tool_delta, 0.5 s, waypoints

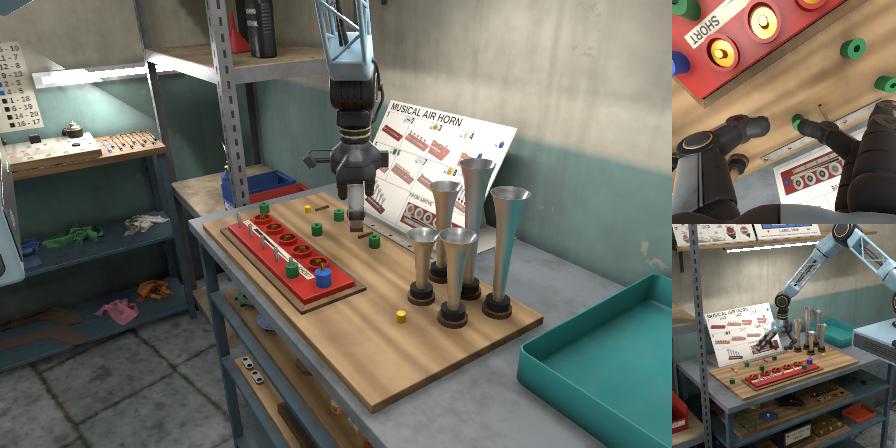R 25 427 934, -1 100 4, 3 -4 100, 33, tips 0 -29 158, 30 119 162, 0 27 160, -30 125 157. Base. Camera 523, -2 42 91, 100 4 0

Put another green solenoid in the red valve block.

R462535540505500493501t500500500i500502498m500500500r500500501 B500500500
